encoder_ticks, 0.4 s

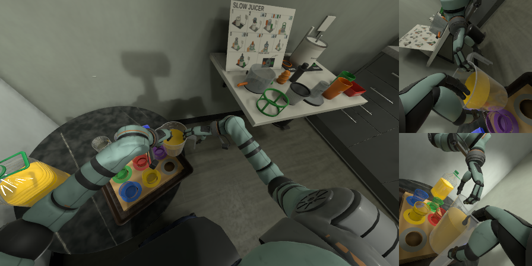R joints 18 35 3 105 103 -77 -30, 498 -227 636, 12 35 -93, 51 78 36, 51, tips 13 7 105, 18 71 106, 3 69 106. L joints 62 15 -49 97 53 -80 24, 517 -104 667, 19 2 -98, -39 92 -6, 32, tips 13 -17 104, 18 -62 105, 4 -62 105. Torso joints 94. Base. Head -29 39. Camera 246 -43 1172, 42 -37 -83, -45 -88 16
2257,2445,2087,3241,3218,1175,1707,51,13,7,105,18,71,106,3,69,106,2748,2224,1495,3151,2650,1134,2318,32,13,-17,104,18,-62,105,4,-62,105,94,0,0,2048,1724,2491

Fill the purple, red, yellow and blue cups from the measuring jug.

2253,2441,2094,3242,3230,1178,1695,36,15,42,96,17,62,106,4,59,103,2742,2223,1492,3147,2642,1145,2312,32,13,-18,104,18,-60,105,4,-62,105,94,0,0,2048,1726,2492
